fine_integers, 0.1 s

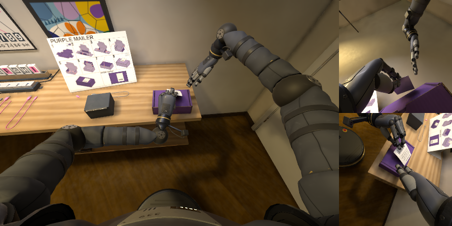R 649 -201 941, -3 -41 -91, 6 91 -41, 29, tips 55 104 74, 27 143 96, 5 153 102, -18 145 98, -40 123 85. L 586 -25 921, 93 -22 -31, -30 7 -95, 0, tips 15 -38 124, 24 -50 126, 6 -51 125, -10 -41 61, -22 -40 55. Base. Head 0 52. Camera 126 -1 1359, 62 0 -79, 0 -100 0
64936,-20087,94087,-981,-30575,6508,2916,5550,10397,7418,2707,14311,9635,462,15317,10161,-1767,14455,9773,-3958,12302,8534,58599,-2459,92103,-12871,16334,-11904,0,1481,-3809,12397,2382,-4960,12553,600,-5123,12519,-966,-4099,6098,-2153,-4016,5475,0,0,0,12,9080

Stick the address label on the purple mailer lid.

64755,-18694,93567,-973,-30577,6519,2927,5548,10393,7425,2710,14312,9632,479,15387,10143,-1764,14457,9770,-3948,12247,8472,58518,-3167,91085,-12868,16339,-11917,0,1505,-4284,12246,2298,-4678,12403,589,-4971,12444,-974,-4112,6094,-2128,-4015,5458,-8,1,1,-10,9076
